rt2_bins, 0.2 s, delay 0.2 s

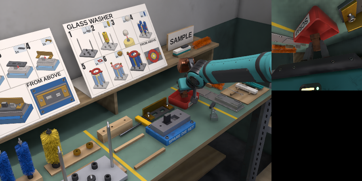R 815 -177 63, 63 -30 -72, 43 90 1, 22. Camera 19 713 749, 69 -53 -50, -62 -78 -4

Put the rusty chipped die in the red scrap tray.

0 128 128 125 128 128 128 255
